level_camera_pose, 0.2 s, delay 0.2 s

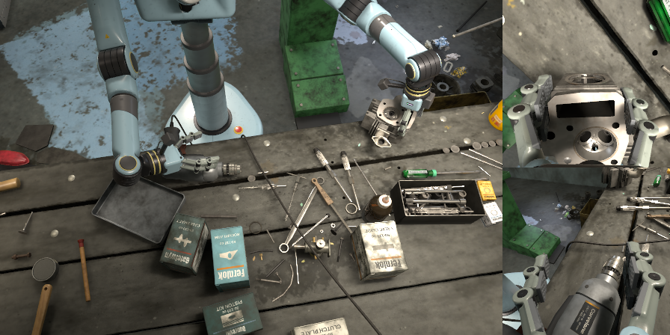R -138 897 509, 82 34 46, 49 0 -87, 85. L 463 950 620, 17 98 -11, -58 1 -81, 79. Camera 1019, -2 90 45, 100 2 0
R465724377582534546549500413085 L616738405517598489442501419079

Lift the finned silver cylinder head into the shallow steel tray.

L611737404513598484421500438068
